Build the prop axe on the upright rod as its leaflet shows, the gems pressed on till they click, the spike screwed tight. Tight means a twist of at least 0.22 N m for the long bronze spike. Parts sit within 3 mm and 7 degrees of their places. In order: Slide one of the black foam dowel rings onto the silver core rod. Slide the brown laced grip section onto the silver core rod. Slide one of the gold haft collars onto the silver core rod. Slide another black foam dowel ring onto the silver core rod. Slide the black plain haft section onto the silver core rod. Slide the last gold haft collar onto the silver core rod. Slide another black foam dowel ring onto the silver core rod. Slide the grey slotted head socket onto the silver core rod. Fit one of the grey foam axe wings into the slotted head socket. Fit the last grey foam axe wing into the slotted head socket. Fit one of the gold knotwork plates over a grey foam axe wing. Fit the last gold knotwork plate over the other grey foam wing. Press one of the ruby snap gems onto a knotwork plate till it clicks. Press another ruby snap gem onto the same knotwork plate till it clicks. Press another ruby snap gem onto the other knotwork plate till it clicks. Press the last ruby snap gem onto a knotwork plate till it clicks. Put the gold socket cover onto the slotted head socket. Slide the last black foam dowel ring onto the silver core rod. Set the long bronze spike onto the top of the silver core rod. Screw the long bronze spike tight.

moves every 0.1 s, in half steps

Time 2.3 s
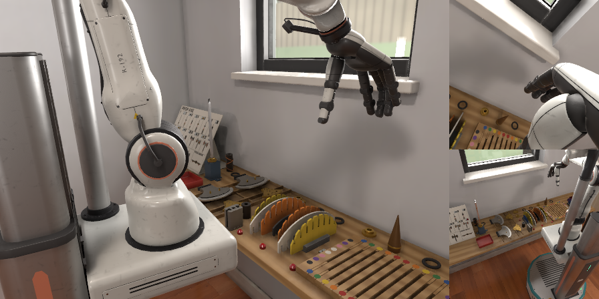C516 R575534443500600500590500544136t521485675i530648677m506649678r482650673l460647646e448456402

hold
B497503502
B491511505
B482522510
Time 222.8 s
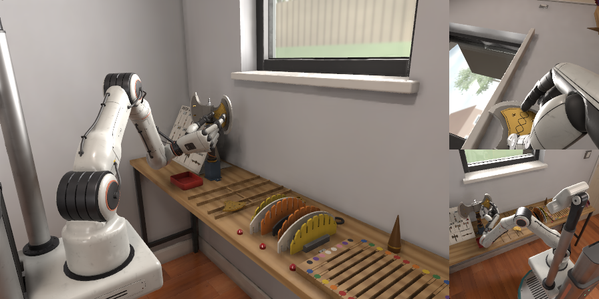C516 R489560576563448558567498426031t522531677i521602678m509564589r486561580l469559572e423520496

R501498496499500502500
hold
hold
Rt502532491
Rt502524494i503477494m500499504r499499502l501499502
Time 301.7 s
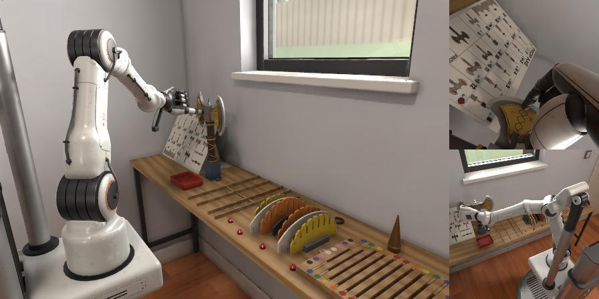C516 R465559609586528543455501589031t521532677i522606678m509562598r486559587l469556581e419492458

R496498505r500500503l501499504
Rt500497500r500500503l501500502
Rt500501500r500500503
Rr500500503
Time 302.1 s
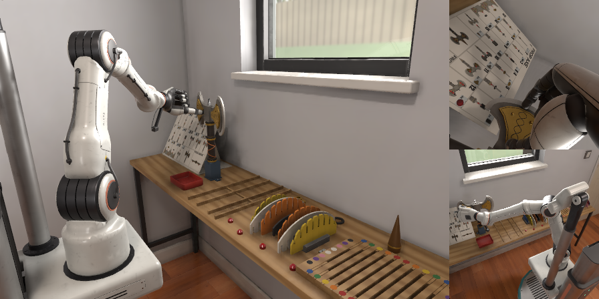C516 R464559610586528543455501589040t521524677i521609678m509561605r486558592l470556584e419492459

Rr500499502
R500498497r500499502
R494498495
R487498491
R476498485
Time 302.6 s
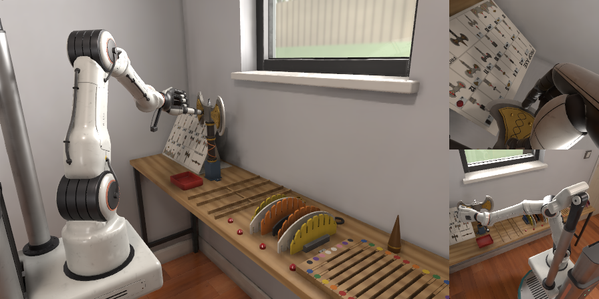C516 R463559609586528543454501589040t521524677i521609678m509561605r486557594l470556584e418492458

R470498479
R464498477
R464498480
R475498483
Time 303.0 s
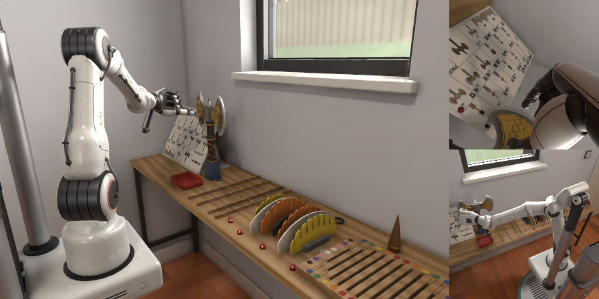C516 R455559605586528544454501589040t521524677i521609678m509561605r486557594l470556584e417491455

R485498490
R495498493
hold
hold
hold
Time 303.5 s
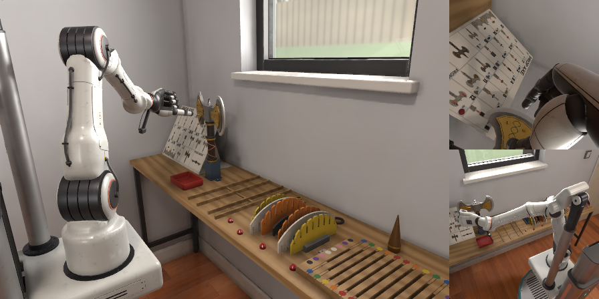C516 R453559604586528543455501589040t521524677i521609678m509561605r486557594l470556584e416490454

Rt500499500i500502500
Rt500491502i500512502
Rt500477501i500525501
Rt500472500i500528499
Rt500472497i500525496
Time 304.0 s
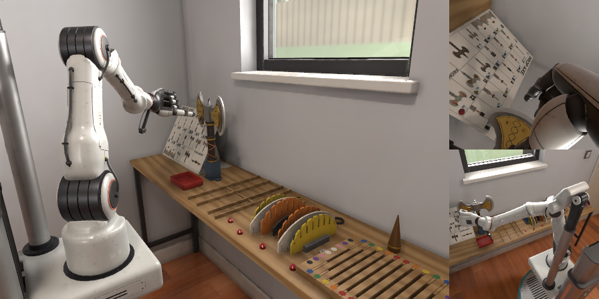C516 R453559604586528543455501589075t521502678i521635679m509561605r486557594l470556584e416490454

Rt500483497
Rt500492498
hold
hold
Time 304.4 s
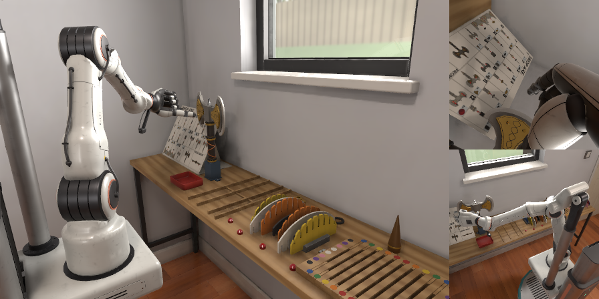C516 R453559604586528543455501589099t521485675i521648676m509561605r486557594l470556584e416490454

R505504491498498499500t500506502i500495502
R511512481500496497500t500511501i500489502
R523522464500490494500t500511501i500490501
R532532451497486492500t500511500i500490500
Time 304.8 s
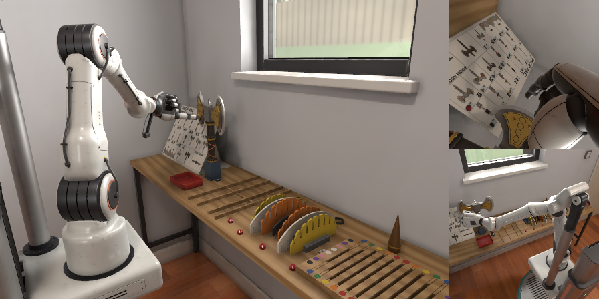C516 R456563599584526548450504586081t521497677i521637678m509562605r486557594l470556584e417490451

R537538442497484492500t500511500i500489500
R539542439497482492500t500511500i500488500
R541542437495482490500t500511500i500488500
R542542436495482490500t500510500i500488500
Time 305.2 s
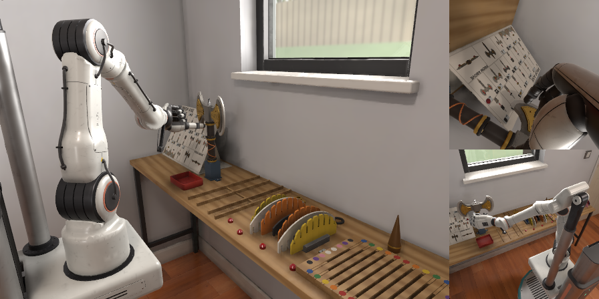C516 R464571586578521559438510578059t521511677i521621678m509561605r486557594l470556584e419488443

R543542432495482490500t500510500i500488496
R544540427494480489500t500508498i500488488
R547538424494480489500t500508493i502488480
R548540417494480489500t500509485i502490484
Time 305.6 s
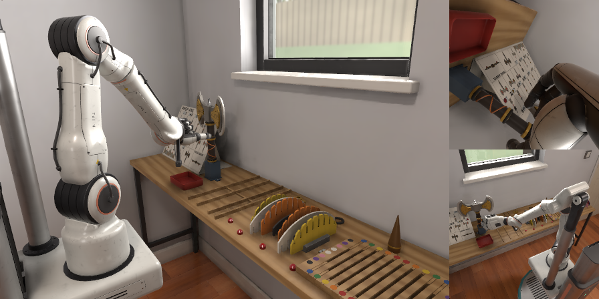C516 R473580571569518570428519566037t522524672i523602660m509561605r486557594l470556584e421487437

R552538410492478488500t501507486i502490492
R551536404491476487500t500504491i501491499
R552532400492476485500t502507492i501495500
R549526400492476485500t502511494i500497500
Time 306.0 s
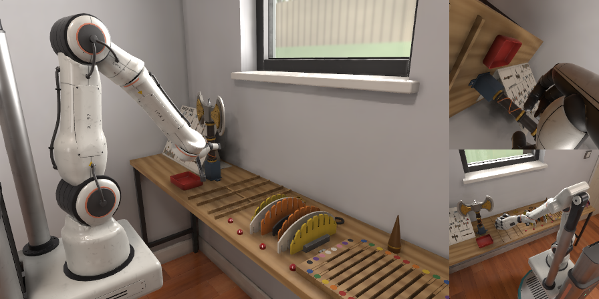C516 R482588550555516582418530549023t523533657i524593657m509561605r486557594l470556584e423486433

R548520399491476487500t502510496
R545514399491478487500t499497501i500498499
R544510398489480485500t500502498i501492497m500500497r500500497l500500498
R541504395489480485500t500503499i500499500m500501500r499500500l500500501
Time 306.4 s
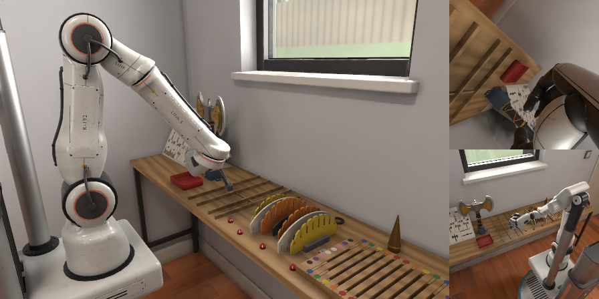C516 R489591527540517590414541530015t524538654i525588655m509561603r486557592l470556583e426487431

R538496395488480487500t501505498i500498499r499500500l501500500
R535490395486480485500t501502500i500504501m500500502r500500501l501500501
R534484397486480485500i500502501
R529480399486482488500t500500501
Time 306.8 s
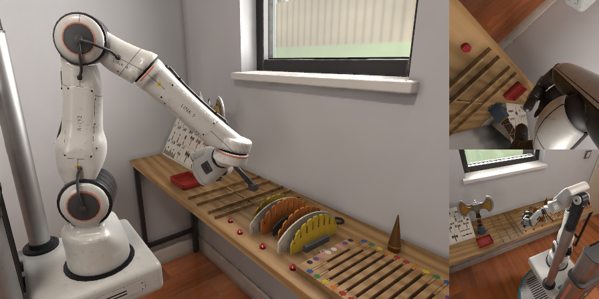C516 R495589503525522594415552511013t525542654i525591657m509562605r486557593l470556584e427487428

R527474399485482487500
R525468397485482487500
R522466398484484488500
R520464401482484487500
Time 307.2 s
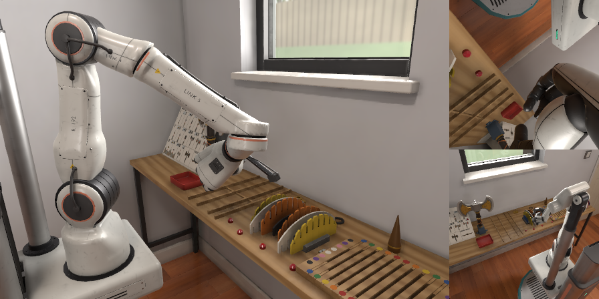C516 R499583480515531594420559493014t524541655i525591657m509562605r486557593l470556584e425486426

R518460402481484489500
R520460401478486489500
R521460402475486489500
R521464405471486491500
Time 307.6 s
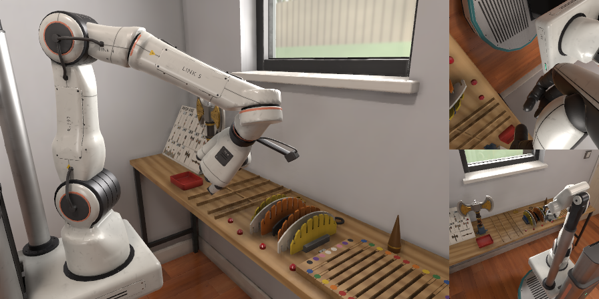C516 R502576457507547588426562473014t524541655i525591657m509562605r486557593l470556584e423486425

R526472409468488494500
R531486418466490494500
R535502432464490498500
R539520446462492501500
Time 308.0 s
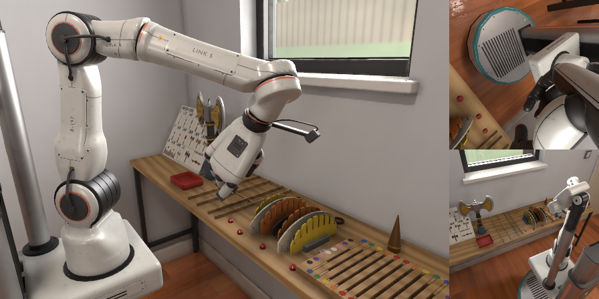C516 R508576439501568573430553452014t524541655i525591657m509562605r486557593l470556584e427487424

R545538460462494504500
R550554472465494507500
R555570482465492510500
R559582490467492511500
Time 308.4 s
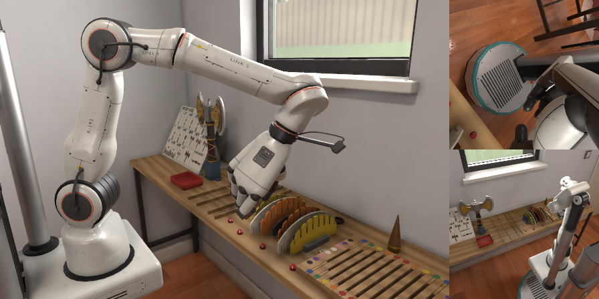C516 R519590431490584553430532436014t524541655i525591657m509562605r486557593l470556584e443490424

R559588498470492511500
R559592506471492512500
R556594509475494513500
R552588510480494511500
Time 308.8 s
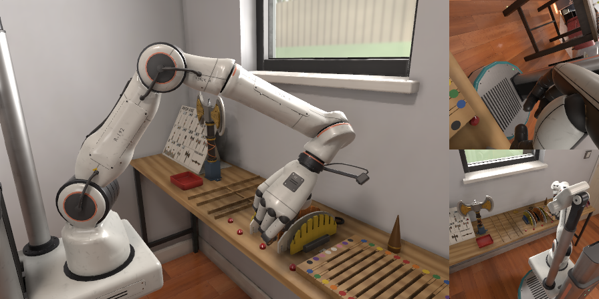C516 R530611430476591534432510427014t524541655i525591657m509562605r486557593l470556584e468502428

R542574510484494510500
R532558509489496506500
R520538507493496502500
R510520506
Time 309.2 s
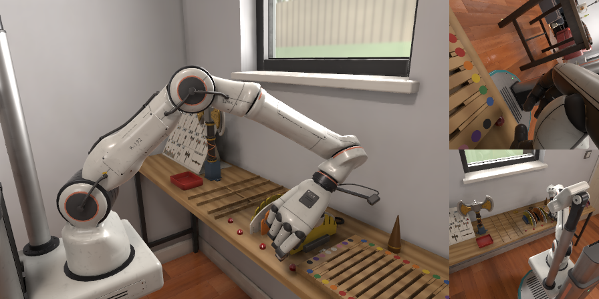C516 R536622431470592525434499425014t524541655i525591657m509562605r486557593l470556584e481514432

hold
R500500503501500498500
hold
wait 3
R499498502
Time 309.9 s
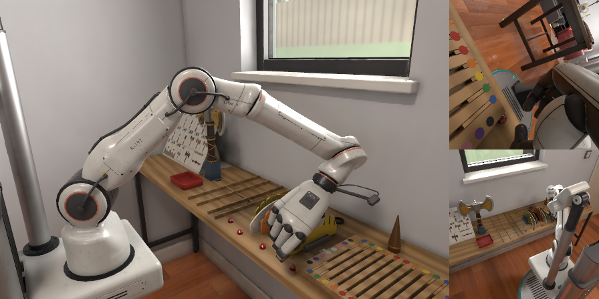C516 R537623431470592526434500425014t524541655i525591657m509562605r486557593l470556584e482515433

R497498503
hold
hold
hold
R500504497
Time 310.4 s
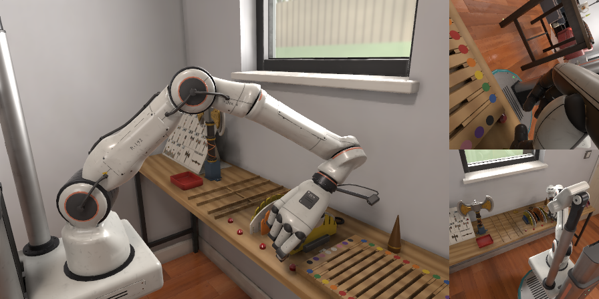C516 R537623432470592526434500425014t524541655i525591657m509562605r486557593l470556584e482515433

R503512497
R504524495
R504534495
R503536497
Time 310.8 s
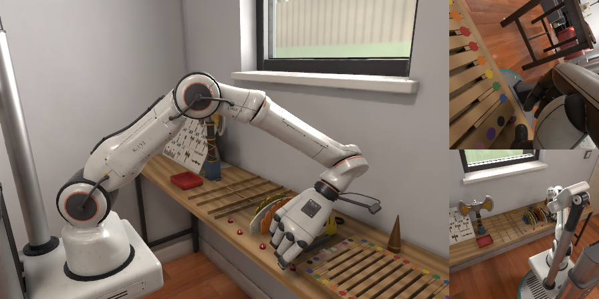C516 R538629431470592526434500425014t524541655i525591657m509562605r486557593l470556584e484518433

R501528498
R498520499
R497512500
R497506500
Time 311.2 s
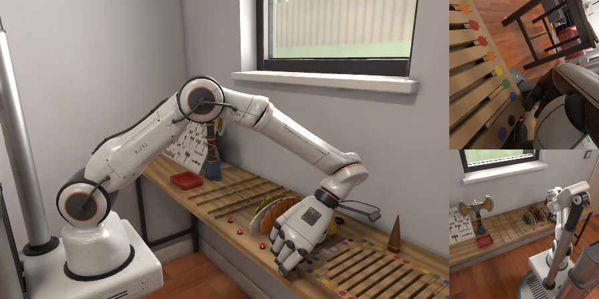C516 R538633431470592526434500425014t524541655i525591657m509562605r486557593l470556584e486520433

hold
hold
Rt500504500i500497500
Rt500506500i500495500
Ri500495500
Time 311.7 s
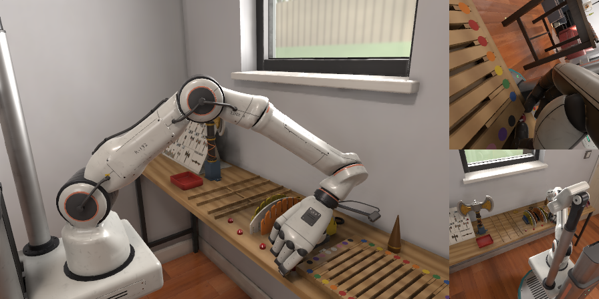C516 R538634431470592526434500425007t524546655i525588657m509561605r486557593l470556584e486520433

Rt500503500i501495500
Ri501495500
Rt500502500i501495500
Rt500503500i500495500
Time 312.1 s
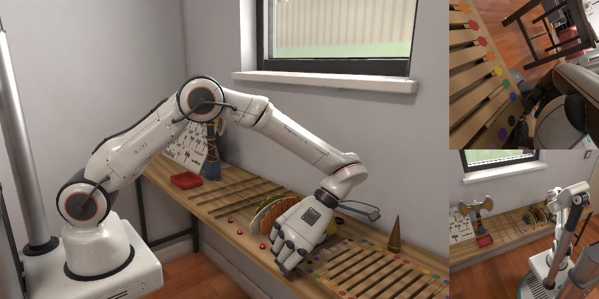C516 R538633431470592526434500425003t524548655i526583657m509561605r486557593l470556584e486520433

Rt500501499i500498499
Rt500502498i500498498m500500497r500500498l500500498
Rt501505498i501496498m500500496r500501496l500500497
Rm500500496l500500497
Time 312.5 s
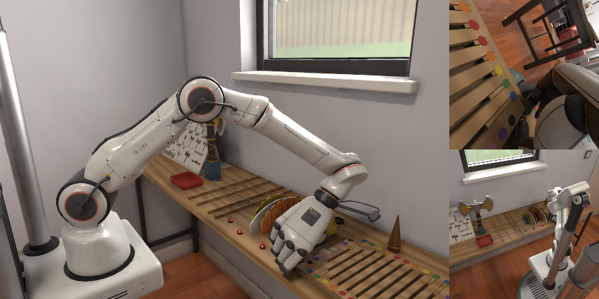C516 R538634431470592526434500425002t524549654i526582656m509562602r486558590l470556582e486520433

Rm500500497r500501497l501501497
Rt500504499m500500497r500500497
hold
Rr500500499l500500499
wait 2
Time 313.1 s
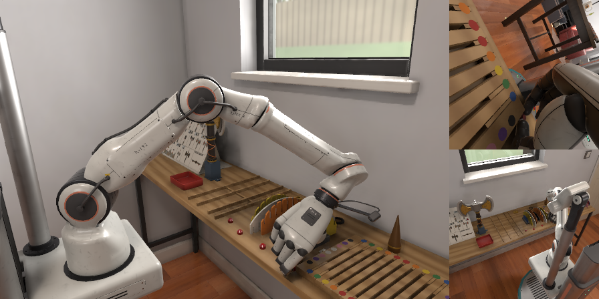C516 R538633431470592526434500425002t524549655i526582656m509562598r486558587l470557579e486520433

R498494499
R498484499
R498472499
R497464500t501505498i500495498m500501499
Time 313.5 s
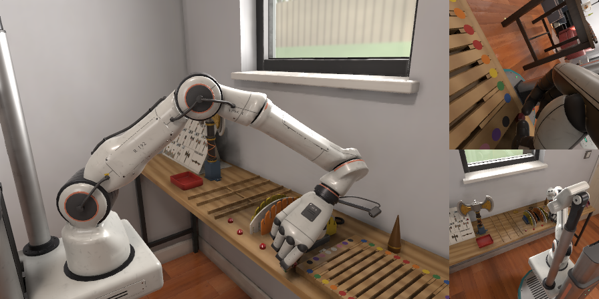C516 R538629430471592526434500425001t524549655i526581656m509562598r486558587l469557579e485519433

R499468502m500501497r500501497l501501498
R499478502i501495498m500500496r500501496l501501497
Rt501507497i501494498m500500496r500501496l501501497
R498496499t501506497i501495498m500500496r499501496l500501497
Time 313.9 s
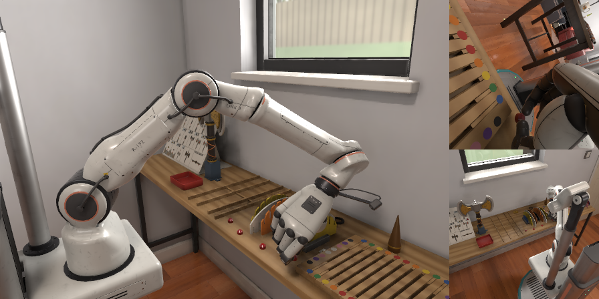C516 R538626431471592526434500425001t524549655i526581657m509562593r486559583l470558575e483517433

Rm500501496l500501497
Rr499501497
Rm500501498r500502498
R499490502503502500500
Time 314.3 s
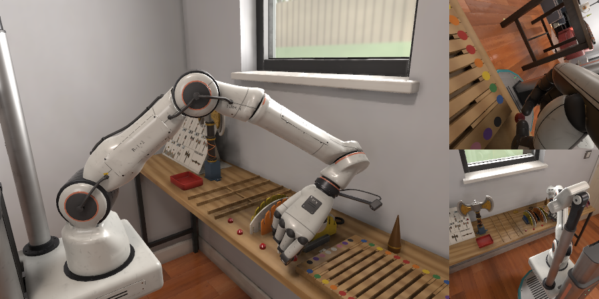C516 R538626431470592526434500425002t524549655i526581657m509563590r486560580l469559573e484517433

R502478504506504500500
R505460507510510501500
R506446511516514503500
R506432518523516504500t501507497i501494497l500500499
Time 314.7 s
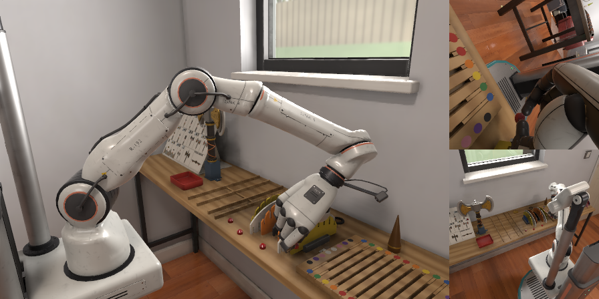C516 R539616434472589537428506431002t524549655i526581657m509564589r486561580l469559573e482515430

R505422528529520504500t501508497i501493497
R500420534530522505500t501509496i501492496
R494426540532522506500t502510495i502491495
R489430546532522506500t501511495i502490495
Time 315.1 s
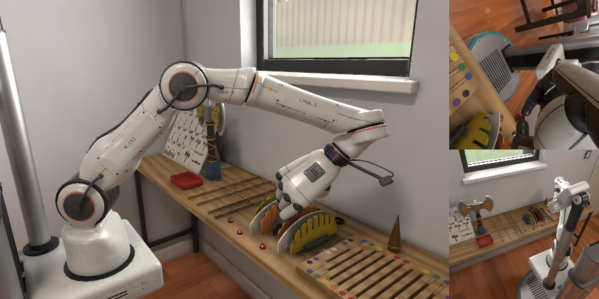C516 R540598443479578559417518447002t525549655i526581657m509564589r486561580l469559572e479512426

R484434552532522509500t501512494
R480440557532520509500
R477444560532520509500
R472446563532522509500
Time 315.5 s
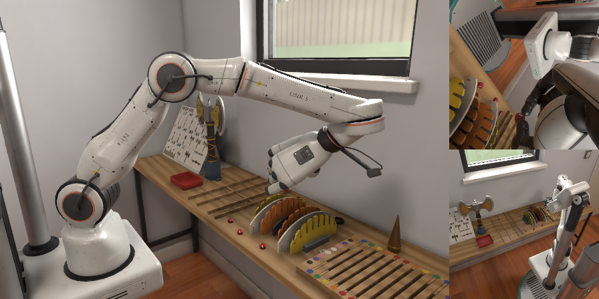C516 R537585457487563577409523465002t524549655i526581657m509564589r486561580l469559572e474507424

R469448566532522509500
R467452569532522509500
R464458572532522509500
R462460578532520509500
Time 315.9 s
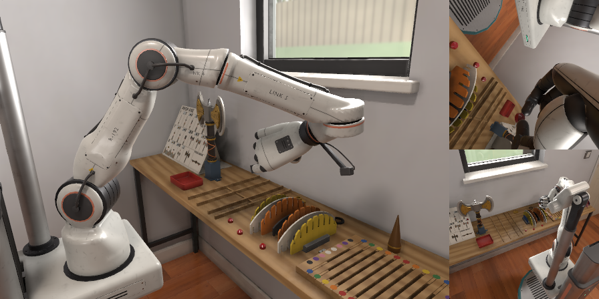C516 R530574473499544590404524488002t524549655i526581657m509564589r486561580l469559572e465500424

R459462578531520511500
R458464580531520511500
R455466583531522511500
R454470584531522511500
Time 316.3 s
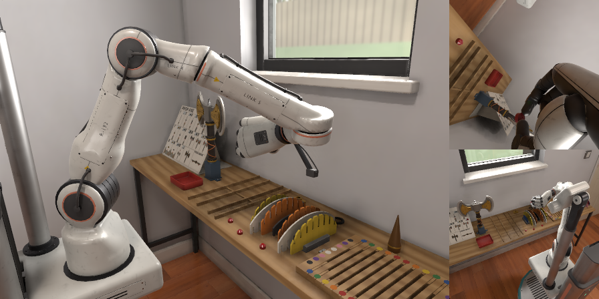C516 R523565492513524596402517509002t524549655i526581657m509564589r486561580l469559572e454494426

R450472586531520511500
R450474589531520511500
R448478590529522509500
R446480590528522511500
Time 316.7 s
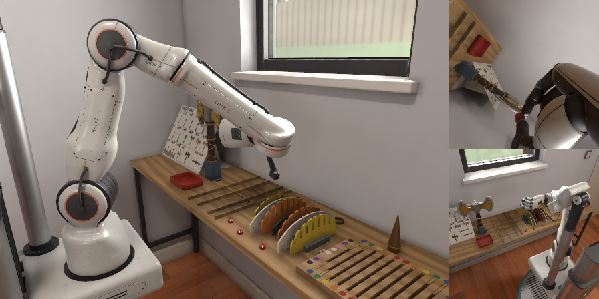C516 R513559512529505596404506528002t524549655i526581657m509564589r486561580l469559572e443490429

R446482590528520511500
R444484592528520511500
R443486593528522511500
R442490592528522511500
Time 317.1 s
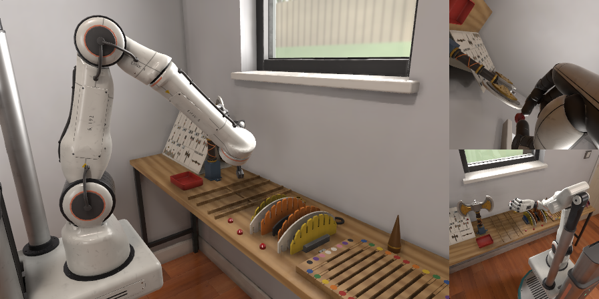C516 R504555530543491590410493543002t524549655i526581657m509564589r486561580l469559572e434488432

R442492592528522511500
R443494591528520511500
R443496591526520509500
R444500586525520508500
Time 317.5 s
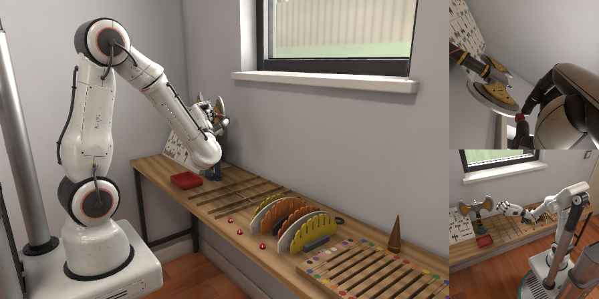C516 R492552553561478576421475556002t524549655i526581657m509564589r486561580l469559572e432488439

R444502586523520510500
R444504586523520510500
R443504588523520510500
R444506589523520510500
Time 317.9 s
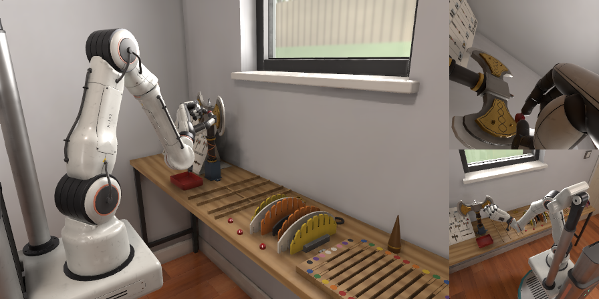C516 R483552569573472562432460562002t524549655i526581657m509564589r486561580l469559572e432493455

R442508592523522510500
R440512594523524510500
R439516595523526510500
R439518592522526511500
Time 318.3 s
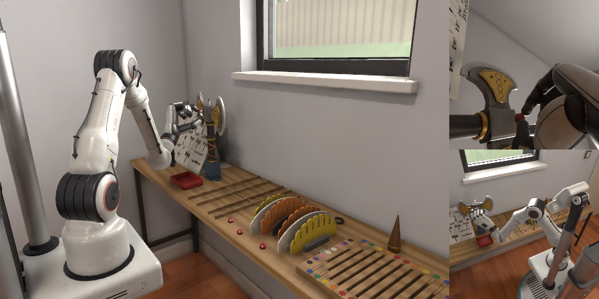C516 R470555592587469539451442565002t524549655i526581657m509564589r486561580l469559572e425504479

R441520589522524511500
R448520579521522510500
R458520567516520509500
R475514547510512506500
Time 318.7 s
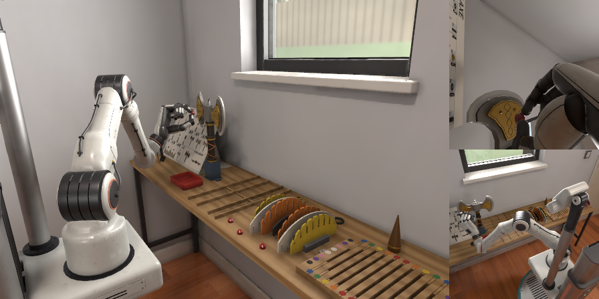C516 R461560607594472518467430563002t524549655i526581657m509564589r486561580l469559572e415521497

R498506527503504503500
R509500511
hold
R501498498t503510495i502491495
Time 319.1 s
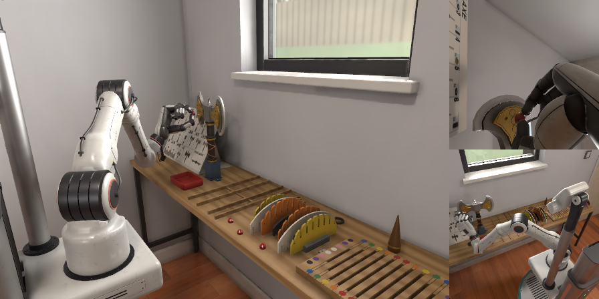C516 R462560610595472518468430563002t524549655i526581657m509564589r486561580l469559572e414525500

Rt502507497i501494497m500501499r500501499
Rt502505498i501495498
hold
Rt501506497
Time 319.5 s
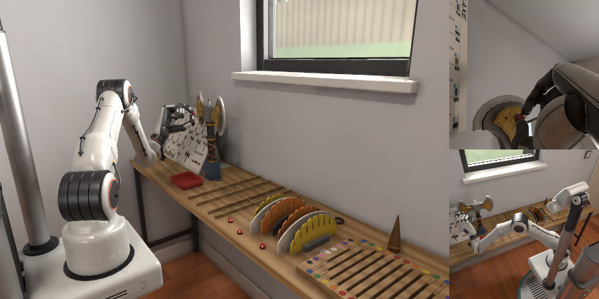C516 R462560610594472518467430563002t525549655i526581657m509565588r486562579l469559572e414525499

R501498496
hold
hold
hold
R503502503500500503500
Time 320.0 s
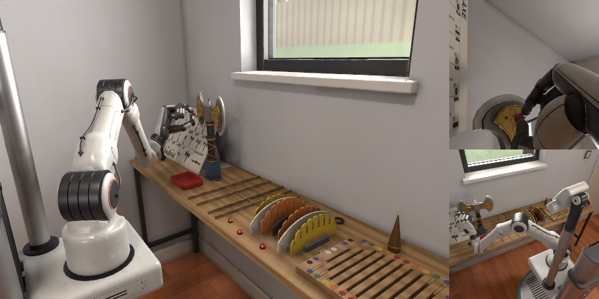C516 R462561610595473518468430563002t525549655i526581657m509565588r486562579l469559572e414525499

R509508508499502504500
R512508510499502504500
R513504509499502504500
R513500506t501507497i501494497r499500500
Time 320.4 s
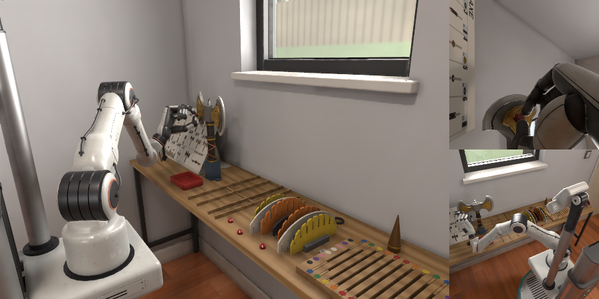C516 R465563612596476516471429564002t525549655i526581657m509565588r486562579l469559572e415527501

R512498505t500506497i500495497
R509498505500506500500
R508498507500512500500
R511498509500516500500t501505498
